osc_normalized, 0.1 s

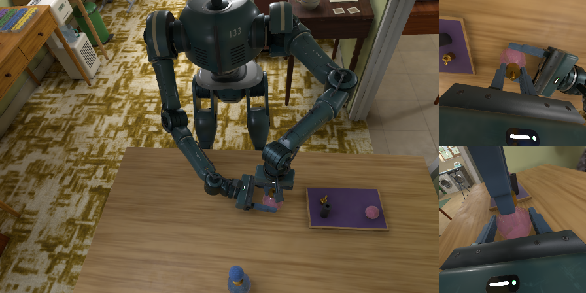R 554 183 41, 16 97 -21, 99 -16 1, 66. L 554 179 88, 1 -1 -100, -16 -99 1, 28. Base. Camera 1007 136 956, -59 -13 -80, -7 99 -11

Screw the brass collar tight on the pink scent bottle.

[0.000, 0.000, 0.000, 0.000, 0.000, 0.000, -0.02, 0.000, 0.000, 0.000, 0.001, -0.001, -0.059, 0.21, 0.000, 0.000, 0.000]
